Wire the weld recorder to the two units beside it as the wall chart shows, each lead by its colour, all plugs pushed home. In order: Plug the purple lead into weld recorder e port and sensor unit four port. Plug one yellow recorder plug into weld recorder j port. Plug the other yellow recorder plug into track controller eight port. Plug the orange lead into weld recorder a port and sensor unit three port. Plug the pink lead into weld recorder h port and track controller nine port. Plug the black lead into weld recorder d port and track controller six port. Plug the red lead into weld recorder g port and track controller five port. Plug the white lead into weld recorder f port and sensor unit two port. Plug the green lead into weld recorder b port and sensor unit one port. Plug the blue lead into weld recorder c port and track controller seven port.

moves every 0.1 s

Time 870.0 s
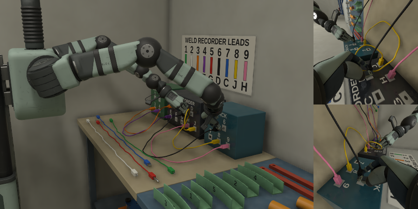C514 R557589514557577529454500589003t513526605i513548606m505537554r492536548e491516469 L530591566557576531452500587002t512470605i513448606m505463554r491465549e435516594

R503499502t504530486i506471484 L502500504t502480492i503519493
R506499503t506540477i508462473 L505500505t503477490i504522491m500500499r500499499
R507499504t506541475i507461470m500501499r500500499 L507499506t503474487i505526487
R509499505 L508500507t504470485i506530485
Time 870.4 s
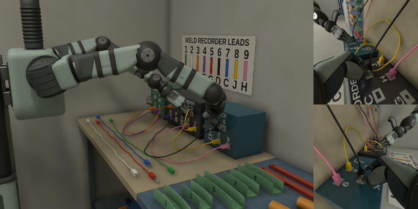C514 R559589515556577530453500588002t514528604i514547606m505538554r492536548e492519468 L532591567557576531452500588000t513469604i513449606m505463554r491464548e436517593

R510499505t506540476i509461471 L508500507t505467482i507533481r500500499
R510499504t505539476 L508499508t505465479i507536478m500499499
R510498503 L508499509t505462475i508538474
R510498503 L508500510
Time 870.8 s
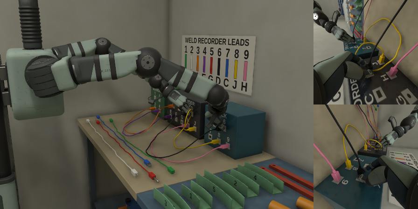C514 R561589515556577530453500588001t515530604i514549606m505538553r492536547e493524468 L534591568557577530452500588000t514468604i514449606m505462553r491464547e437519592

R509498503t503537477 L507500510
R507499502 L505499509
R506499501 L504500509
R505499502 L505500508
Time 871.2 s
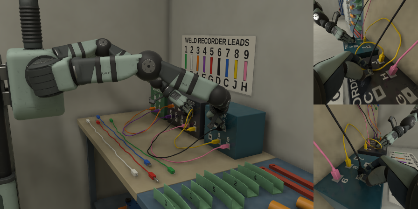C514 R563589516556577530453500588001t515530604i514550606m505538553r492536547e493526467 L534591568557577530453500588000t514467603i514447606m505462553r491464547e437520592

Rt503536479i509459470 L506500506t504465477
R504499503 L506500505
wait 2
L505500507
L505500508
hold
